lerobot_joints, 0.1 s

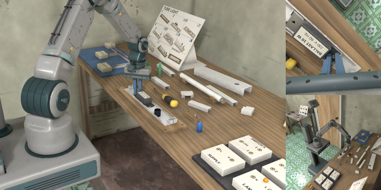R joints -40 42 -13 98 14 41 -27, 520 272 882, 0 1 -100, -73 69 1, 8. Torso joints 536. Base. Camera -136 -902 1528, 45 78 -44, 87 -50 1
{"j1.pos": -39.8, "j2.pos": 41.9, "j3.pos": -12.9, "j4.pos": 98.4, "j5.pos": 13.8, "j6.pos": 41.1, "j7.pos": -26.9, "grip.pos": 8, "t1.pos": 536.5, "forward.pos": 0.0, "left.pos": 0.0, "turn_left.pos": 0.0}

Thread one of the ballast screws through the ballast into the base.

{"j1.pos": -44.5, "j2.pos": 42.8, "j3.pos": -19.4, "j4.pos": 98.3, "j5.pos": 19.7, "j6.pos": 42.5, "j7.pos": -4.9, "grip.pos": 7, "t1.pos": 536.6, "forward.pos": 0.0, "left.pos": 0.0, "turn_left.pos": 0.0}
